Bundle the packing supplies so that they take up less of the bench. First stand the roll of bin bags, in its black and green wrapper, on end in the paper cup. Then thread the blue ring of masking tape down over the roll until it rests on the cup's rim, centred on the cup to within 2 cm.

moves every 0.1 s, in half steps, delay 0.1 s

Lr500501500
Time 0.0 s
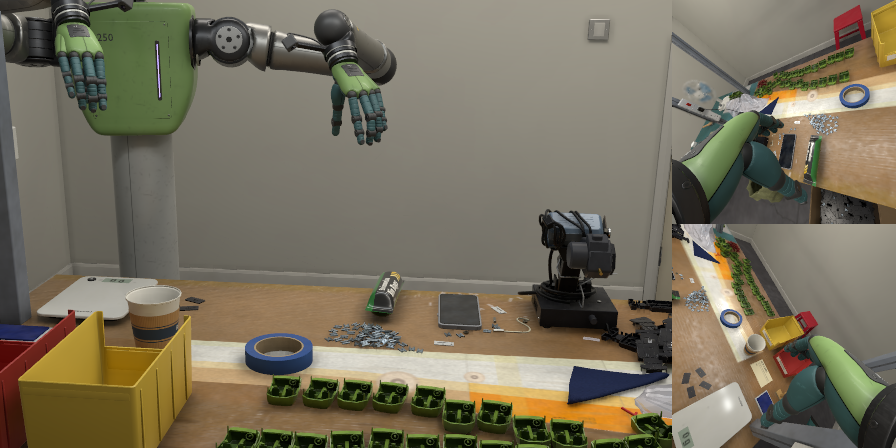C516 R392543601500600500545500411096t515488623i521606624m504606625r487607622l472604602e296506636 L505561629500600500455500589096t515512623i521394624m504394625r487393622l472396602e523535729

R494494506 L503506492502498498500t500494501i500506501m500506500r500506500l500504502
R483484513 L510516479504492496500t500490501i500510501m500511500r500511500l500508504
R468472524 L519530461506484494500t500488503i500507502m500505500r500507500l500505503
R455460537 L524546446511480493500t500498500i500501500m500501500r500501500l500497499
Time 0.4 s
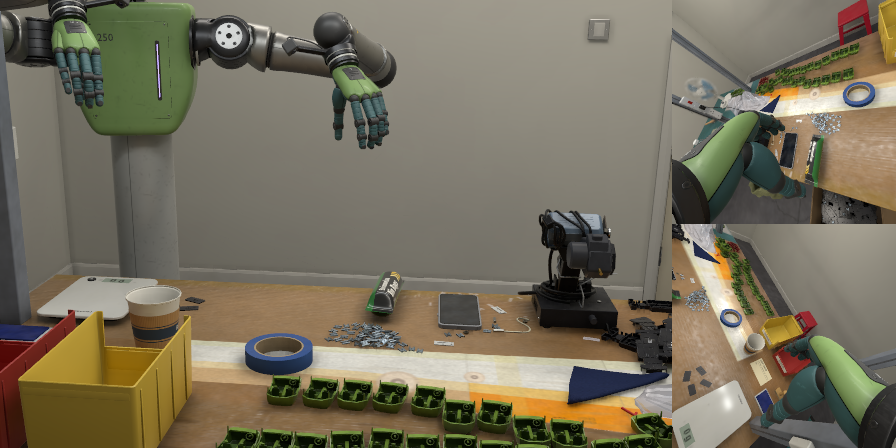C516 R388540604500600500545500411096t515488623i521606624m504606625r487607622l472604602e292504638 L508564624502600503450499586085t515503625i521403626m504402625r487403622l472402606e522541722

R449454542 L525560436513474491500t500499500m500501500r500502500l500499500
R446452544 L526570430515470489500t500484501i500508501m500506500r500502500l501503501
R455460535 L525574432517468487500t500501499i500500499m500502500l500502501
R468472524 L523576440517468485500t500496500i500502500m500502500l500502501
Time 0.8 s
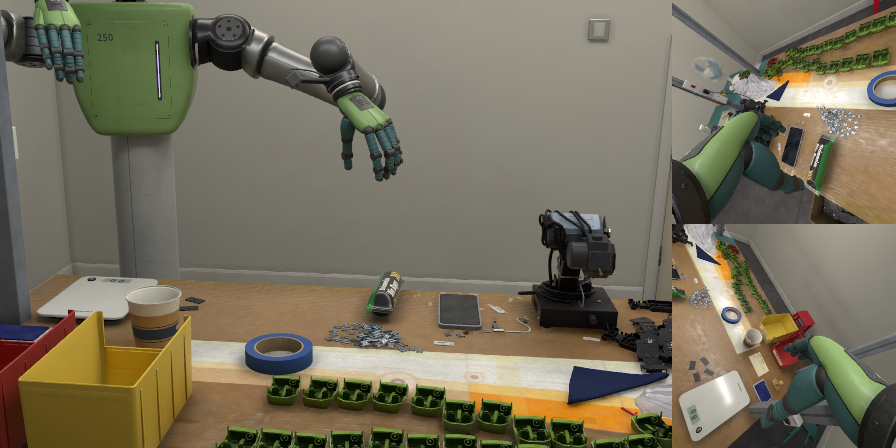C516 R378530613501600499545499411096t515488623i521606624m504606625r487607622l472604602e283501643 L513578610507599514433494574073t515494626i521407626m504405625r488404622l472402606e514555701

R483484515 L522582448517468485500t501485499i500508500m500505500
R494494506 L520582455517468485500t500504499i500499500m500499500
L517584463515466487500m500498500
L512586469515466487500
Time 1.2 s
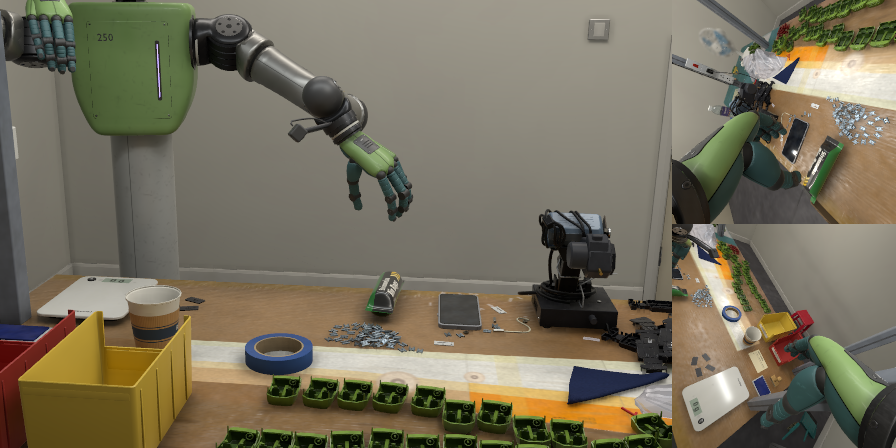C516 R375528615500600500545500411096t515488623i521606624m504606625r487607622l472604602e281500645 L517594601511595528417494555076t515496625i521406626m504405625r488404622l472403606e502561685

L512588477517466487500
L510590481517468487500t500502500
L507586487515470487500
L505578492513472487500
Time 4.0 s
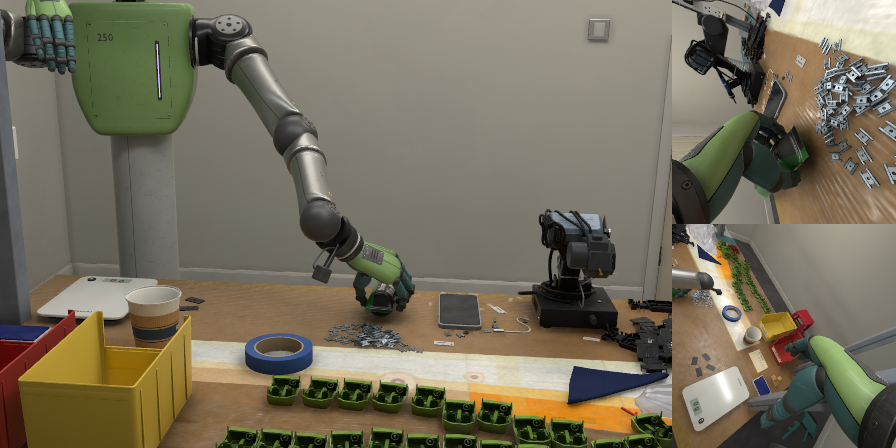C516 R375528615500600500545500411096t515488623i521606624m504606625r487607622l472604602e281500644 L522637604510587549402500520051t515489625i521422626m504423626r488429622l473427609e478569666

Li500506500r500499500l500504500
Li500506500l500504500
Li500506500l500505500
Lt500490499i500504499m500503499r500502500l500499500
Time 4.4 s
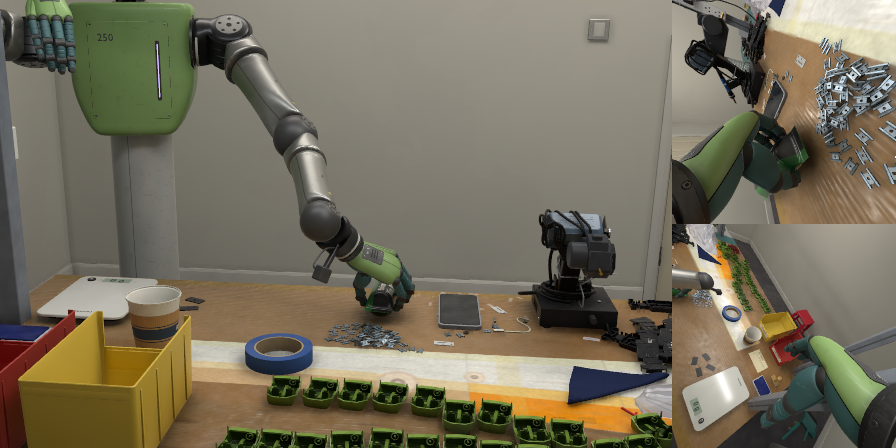C516 R375528615500600500545500411096t515488623i521606624m504606625r487607622l472604602e281500644 L522637604510587549402500520049t515489625i521428626m504423626r488427622l473432610e478569666

Lt501474496i500511497m500507498r500503499
Lt503460489i499518494m500510497r500505499
Lt503460488i499522493m500510497r500506498
L500500500t503460487i499525493m500513497l500501500
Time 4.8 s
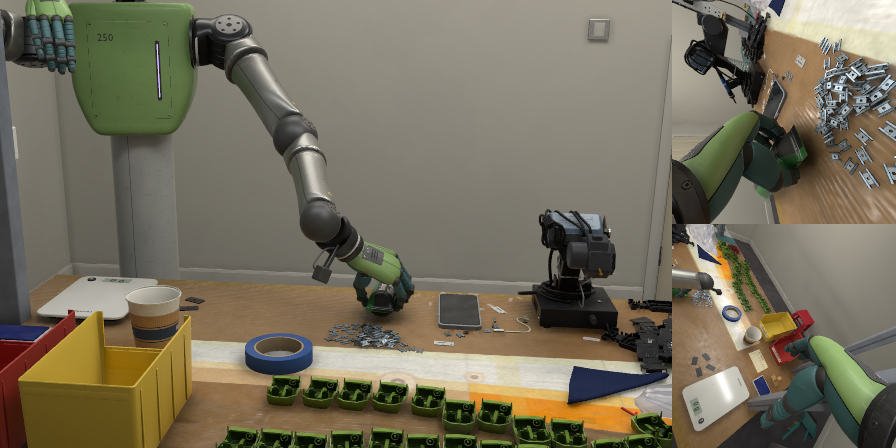C516 R375528615500600500545500411096t515488623i521606624m504606625r487607622l472604602e281500644 L522638604510587549402500520043t516484624i521427625m504425625r487428622l473430609e478569666

Ll500502500
Lt501461488
Lr501505499
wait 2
L500494500496500502500
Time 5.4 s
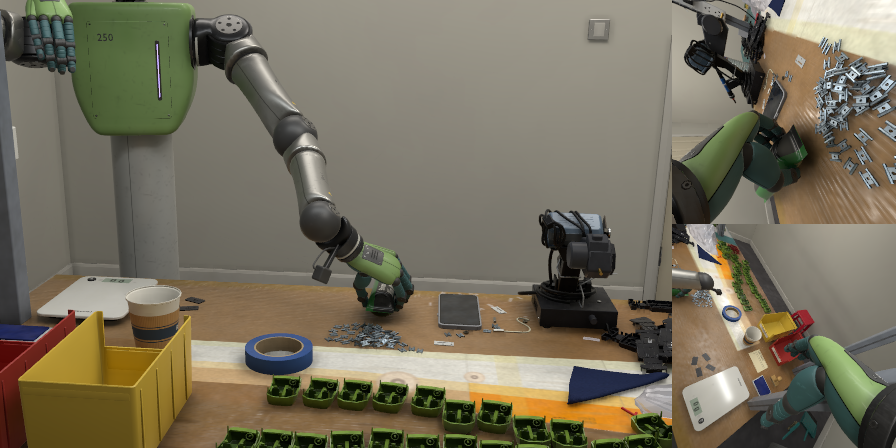C516 R375528615500600500545500411096t515488623i521606624m504606625r487607622l472604602e281500644 L522638604510587549402500520043t517484624i520427626m504426625r487429621l472431610e478569666

L500486500488500503500
L500476502480502504500e552510550
L498468504475504508500t500460487
L498462504469504510500
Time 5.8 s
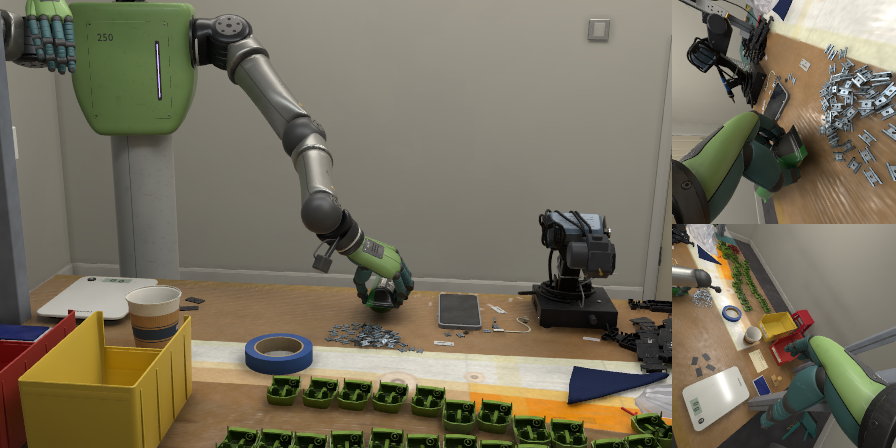C516 R375528615500600500545500411096t515488623i521606624m504606625r487607622l472604602e281500645 L522634604508592539402499521043t517484624i520427626m504426625r487429621l472431610e488571676

L498460504465504511500
L498460506465506511500
L500462506465506511500
L500464506465504511500
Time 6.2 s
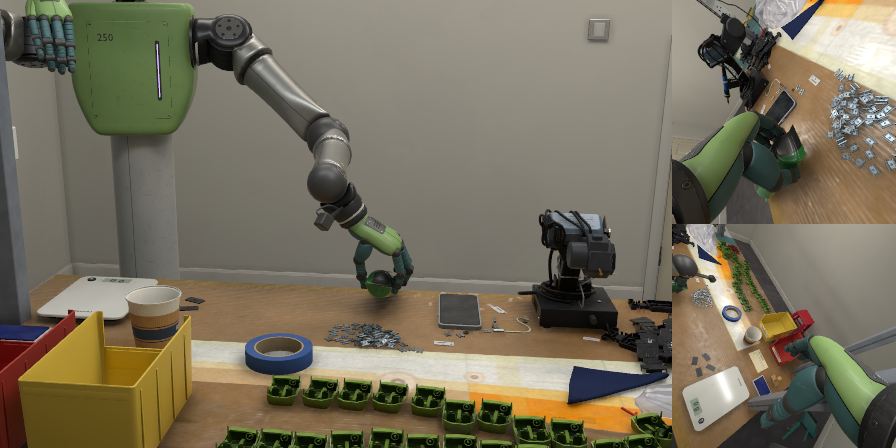C516 R375528615501600500545500411096t515488623i521606624m504606625r487607622l472604602e281500645 L521626604501599515403497525043t516484624i520427626m503426625r487429621l472431610e499573692

L500466506465504511500
L502468506465506511500
L504470506465506511500
L504470506465504511500e529486562
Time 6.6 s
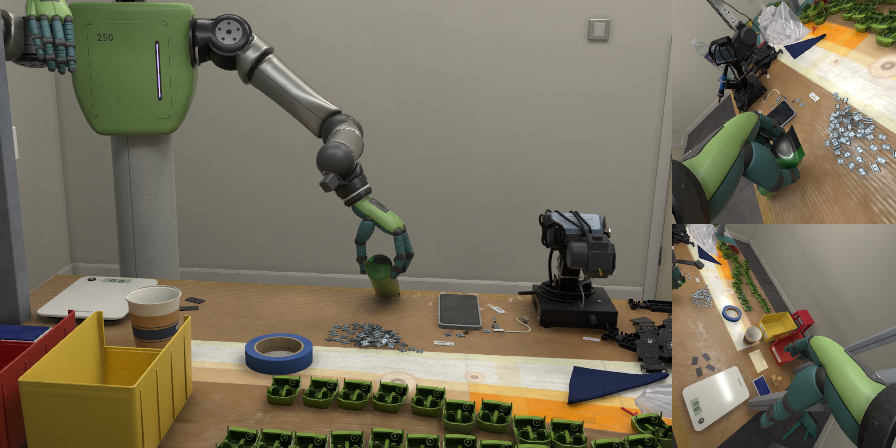C516 R375528615501600500545500411096t515488623i521606624m504606625r487607622l472604602e281500645 L520619605493599489405496530043t516484624i520427626m503426625r487429621l472431610e506572706

L498468502465504511500
L479454490469504510500t500461487m501513496
L458438479477504508500
L444428470482504505500
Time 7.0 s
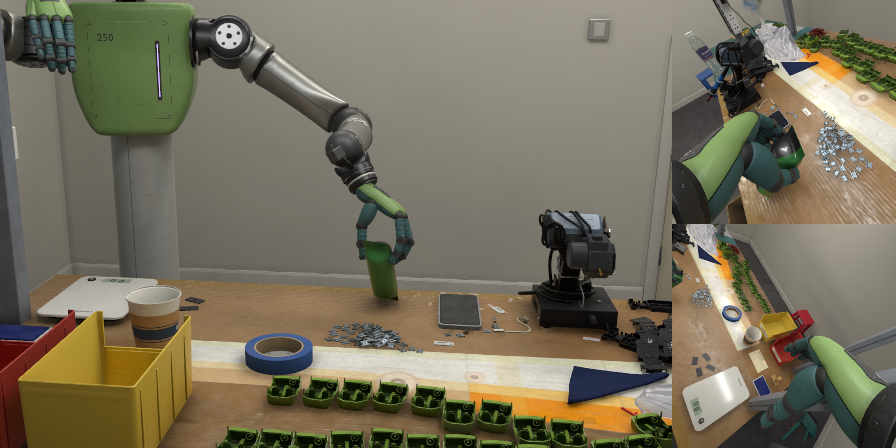C516 R375528615500600500545500411096t515488623i521606624m504606625r487607622l472604602e281500645 L517610603484593466406496534043t514484624i521428626m504425625r487429621l472431610e509570714

L438424467484502505500
L435422465486502505500
L435422465486502505500e489502463
L435422465486502505500e487500459
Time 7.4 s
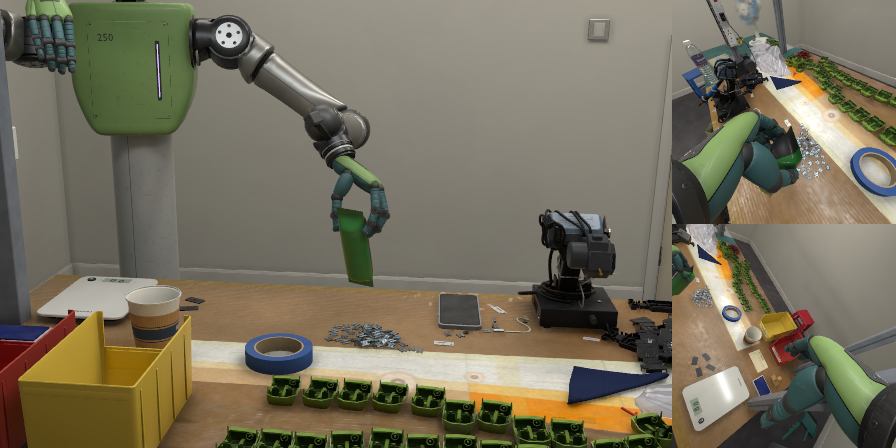C516 R375528615500600500545500411096t515488623i521606624m504606625r487607622l472604602e281500644 L503594596480587455407497536043t513484624i521428626m504426625r487429621l472431610e506571708

L435426465486504505500e484504455
L431430462486504505500t503460488i500523493e476506448
L427438460488502505500e470508443
L419450458488502505500e463510439
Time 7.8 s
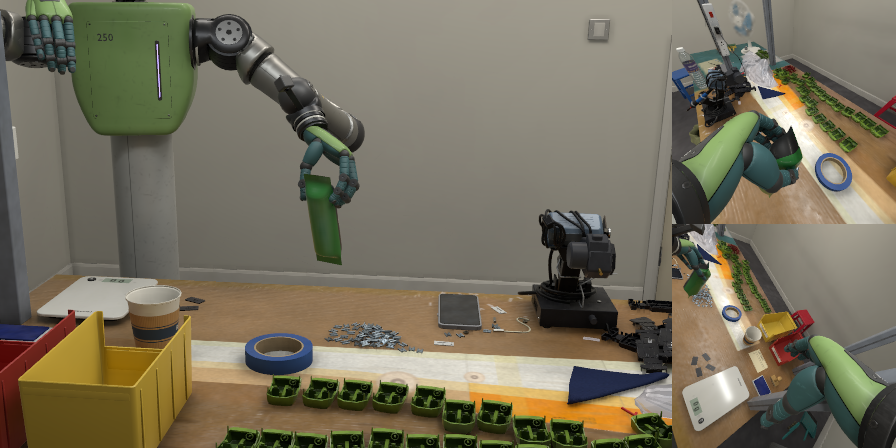C516 R375528615500600500545500411096t515488623i521606624m504606625r487607622l472604602e281500644 L489578588476581447408498538043t513484624i521428626m504426625r487429621l472431610e501572697

L413464455488502503500e455512438
L409478453490502503500e449514438
L408490449492502503500t504460487e443514439
L406500448492502501500e438514441
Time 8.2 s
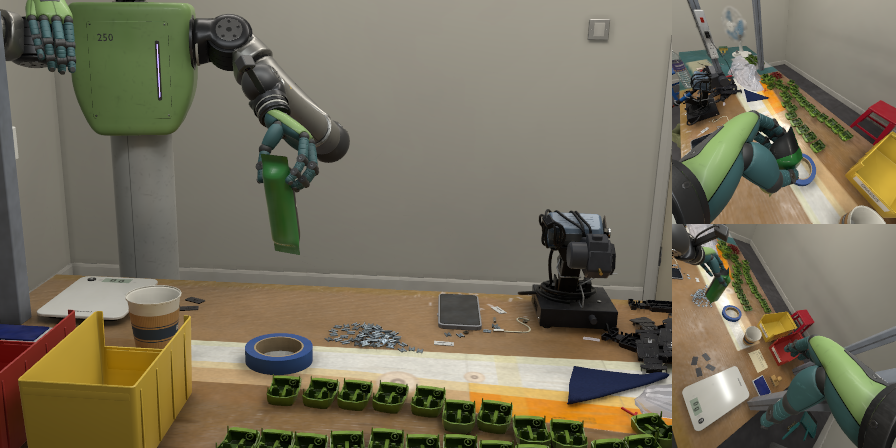C516 R375528615500600500545500411096t515488623i521606624m504606625r487607622l472604602e281500644 L470571578473576440408498539042t514484624i522428626m504426625r488428621l472431610e490575684

L406504448492502501500e436512447
L406506450492500503500e436508449
L408506451492500503500
L408506451494502502500
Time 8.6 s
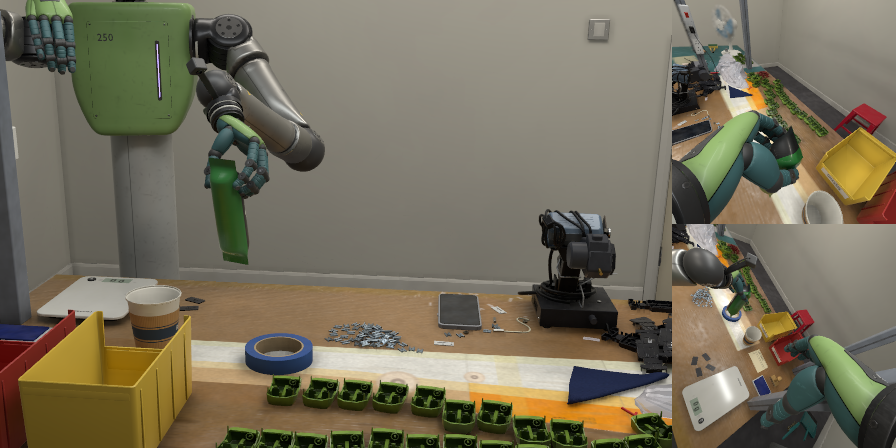C516 R375528615500600500545500411096t515488623i521606624m504606625r487607622l472604602e281500644 L449572567472572436408499540042t514484624i522428626m504426625r488429621l472431610e476577672

L408506451494502502500
L415504455494502502500t505460487i498523493
L429504462494500502500e448492470
L448502472494500502500e464492477
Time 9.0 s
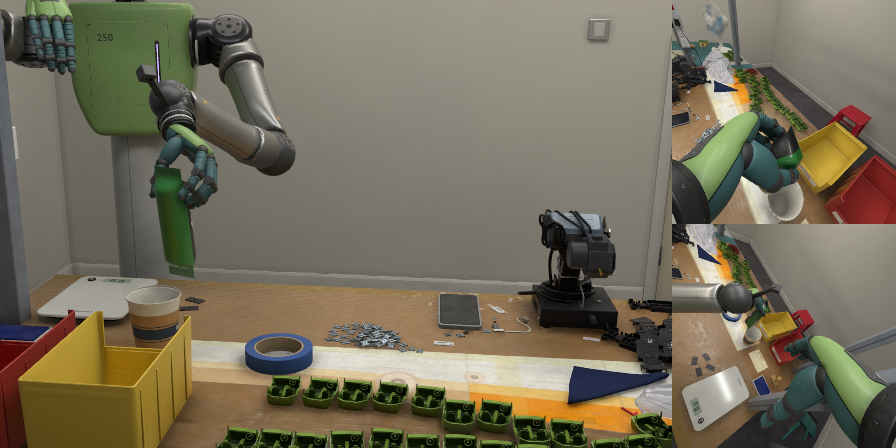C516 R375528615500600500545500411096t515488623i521606624m504606625r487607622l472604602e281500644 L430573556470568434409500541042t515484624i521428626m504426625r488429621l472431610e462577664

L463502481e475494486
L483500493
hold
hold
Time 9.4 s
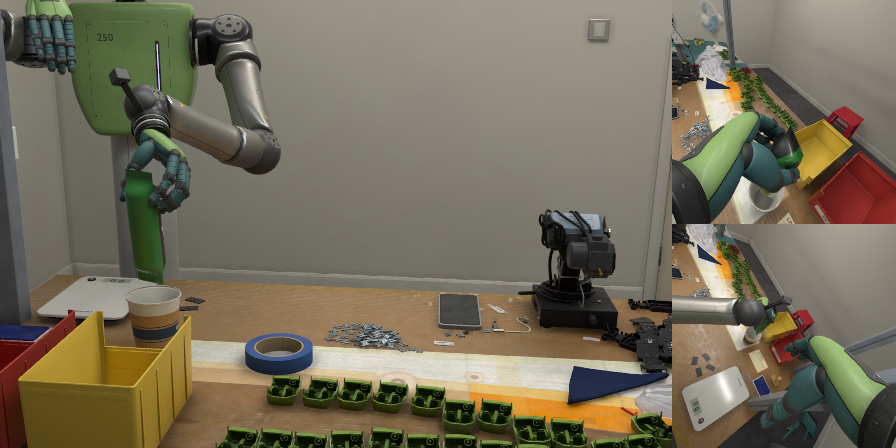C516 R375528615500600500545500411096t515488623i521606624m504606625r487607622l472604602e281500644 L423573553469567432409500541042t516484624i521428626m504426625r487429621l472431610e458576662

hold
hold
L502512496
L503528490500500498500
L503550492
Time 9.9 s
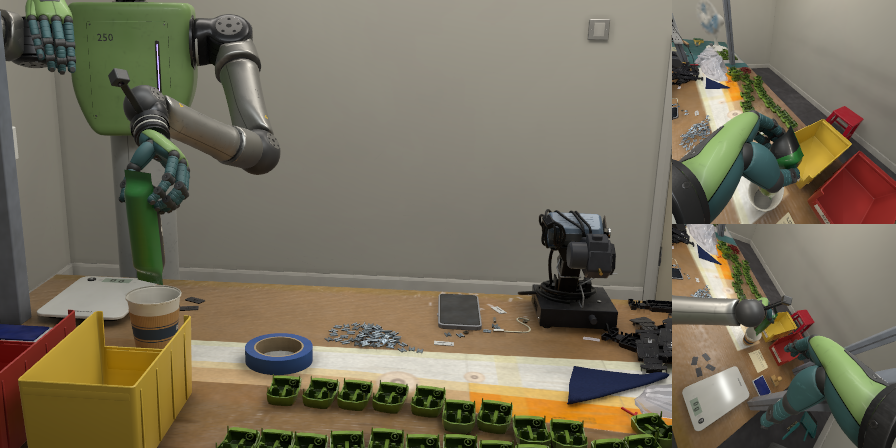C516 R375528615500600500545500411096t515488623i521606624m504606625r487607622l472604602e281500644 L424575552469567432409500541042t516484624i521428626m504426625r487429621l472431610e458577662

L500564496
L500574500
L502578500e499520518
L502576502e501516516
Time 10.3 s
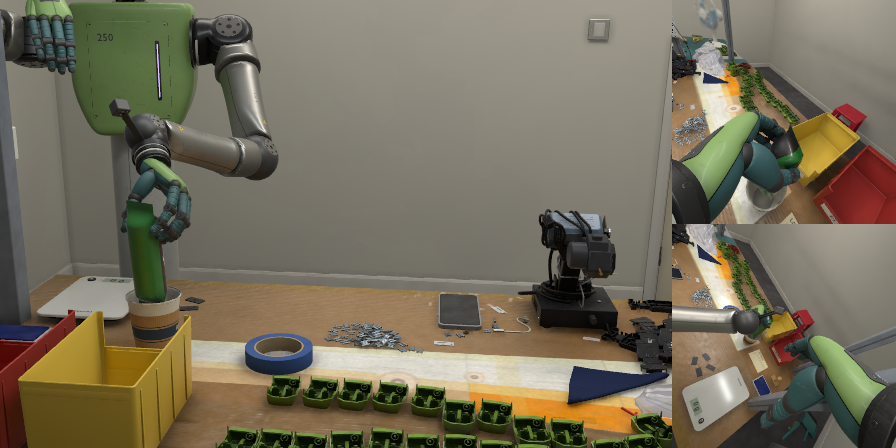C516 R375528615500600500545500411096t515488623i521606624m504606625r487607622l472604602e281500644 L424590551470567432409501541042t516484624i521428626m504426625r487429621l472431610e457581666

L502566502
L500552502
L500534500
L500516500
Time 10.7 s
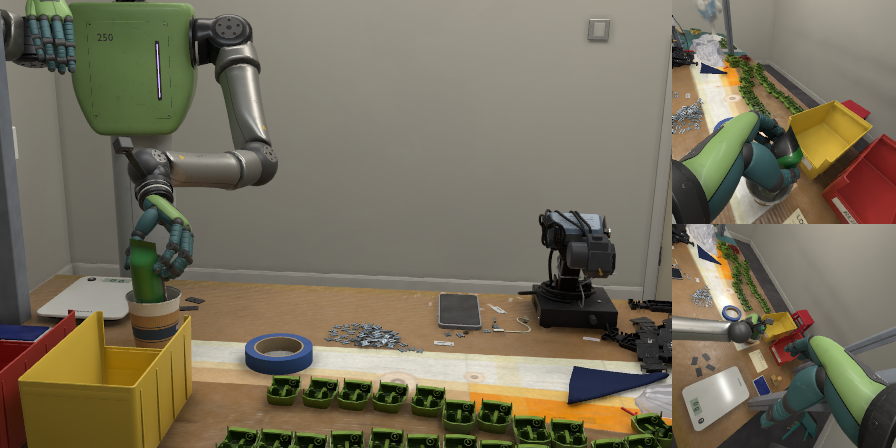C516 R375528615500600500545500411096t515488623i521606624m504606625r487607622l472604602e281500644 L424603551470567432409501541042t516484624i521428626m504426625r487429621l472431610e456584669

hold
hold
Lt502460487r500504500
hold
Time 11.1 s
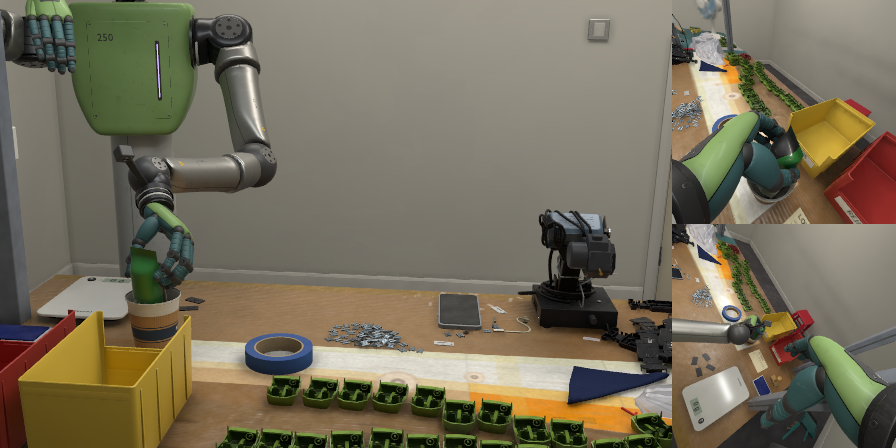C516 R375528615500600500545500411096t515488623i521606624m504606625r487607622l472604602e281500644 L424604551470567432409501541042t516484624i521428626m504426625r487429621l472431610e456584669

L500502500
L500504500m501513495r501505499
L500506502
L500506502
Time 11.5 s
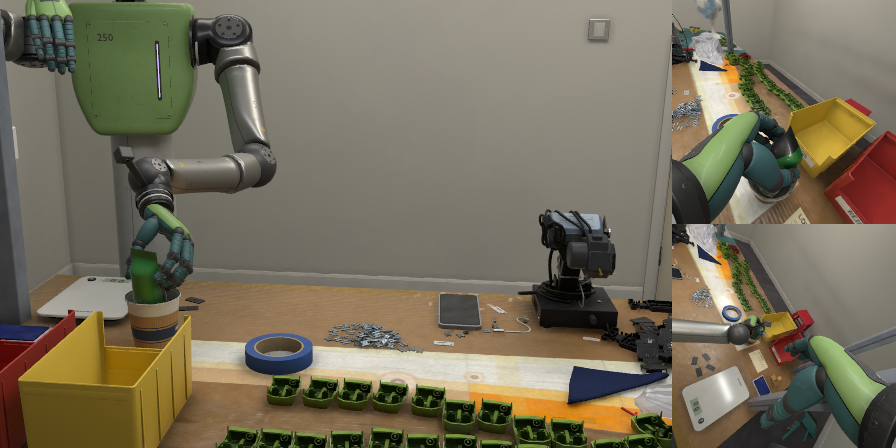C516 R375528615500600500545500411096t515488623i521606624m504606625r487607622l472604602e281500644 L424605551470567432409501541042t515484624i521428626m504426625r487429622l472431610e456584669

L500508500
L500498500
hold
hold
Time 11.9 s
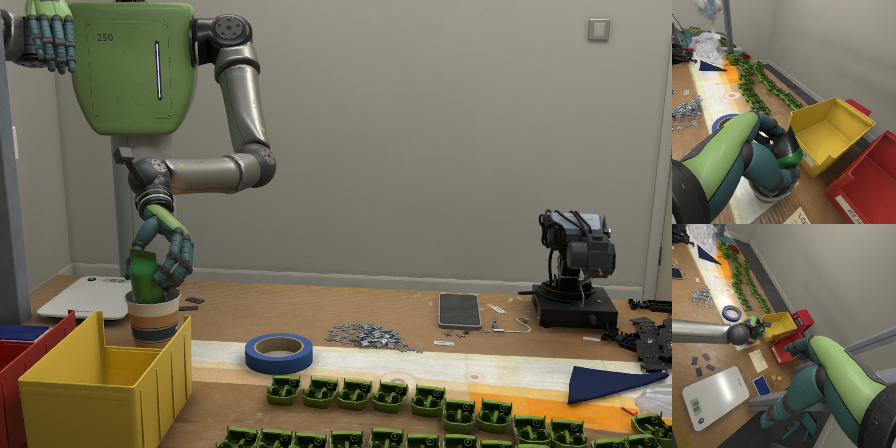C516 R375528615500600500545500411096t515488623i521606624m504606625r487607622l472604602e281500644 L424605551470567432409501541042t516484624i521428626m504426625r488429622l472431610e456585669

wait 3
L500500500t501465490i499519494m501509497r500505499
Lt501470494i499510498m501508498r500504499
Lt498496502i500484499m500496499r500495500l499495500
Lt503529498i500460492m500470496r500474498l498481498
Lt501548486i500451484m500453487r499457491l496463491
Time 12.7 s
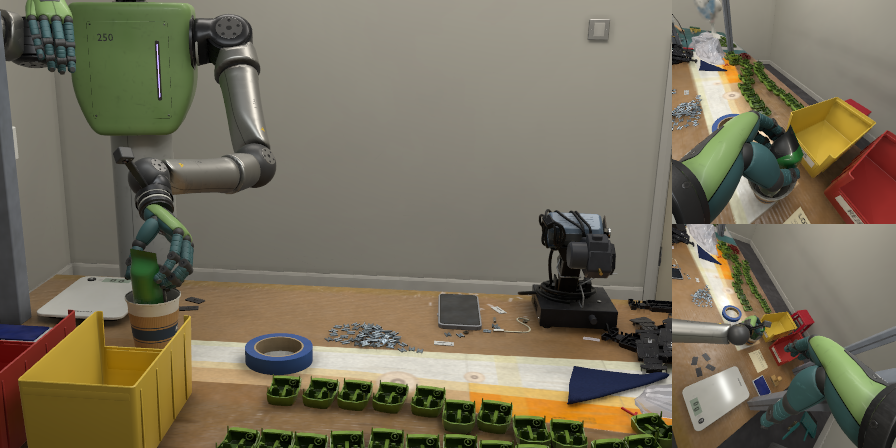C516 R375528615500600500545500411096t515488623i521606624m504606625r487607622l472604602e281500644 L424605551470567432409501541049t516484626i521419625m504421625r487425622l472428610e456585669

Lt501546482i500465486m500455484r500451484l495456480
Lt498524485r501469486l499467478
Lt498509492i500492494m500490494r501485491l502484485
Lt499504496i500495496r500494496l502494493
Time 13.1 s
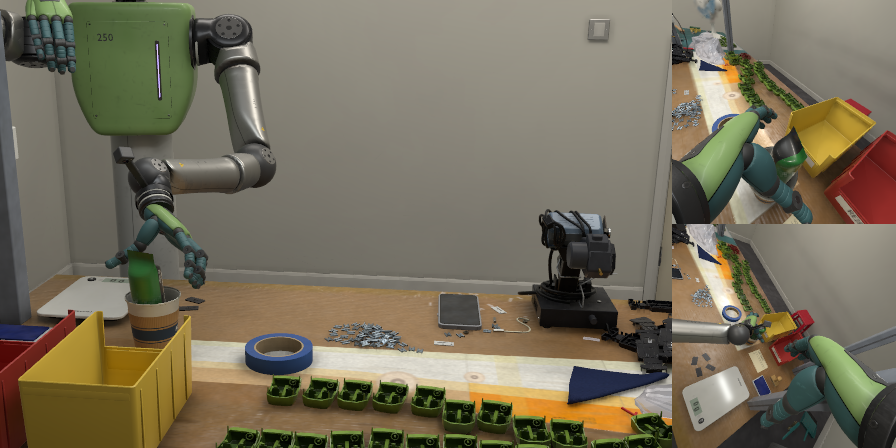C516 R375528615500600500545500411096t515488623i521606624m504606625r487607622l472604602e281500644 L424605551470567432409501541096t516534609i521375610m504372609r488373607l468380590e456585669

Ll500495494
Ll500497496
L500498502l500498497
L503486508
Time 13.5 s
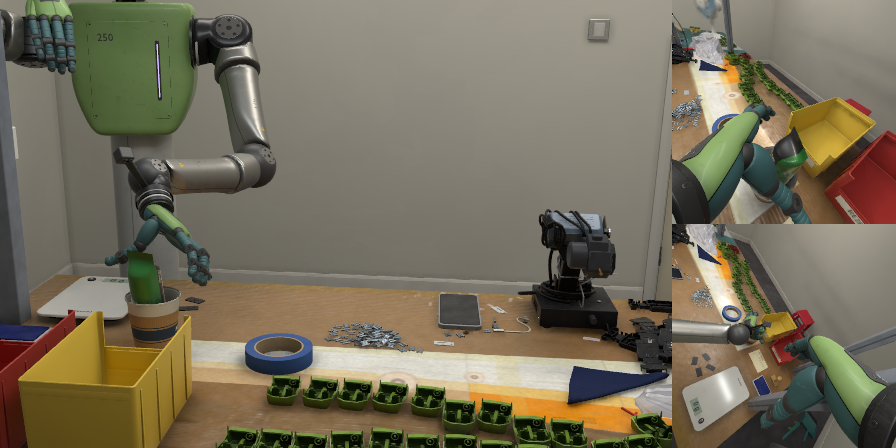C516 R375528615500600500545500411096t515488623i521606624m504606625r487607622l472604602e281500644 L424605551470567432409501541096t516536606i521371607m504370608r487369604l470376584e456585669

L507470515
L512448525
L517432535
L531422541504502498500l500500501e546488508
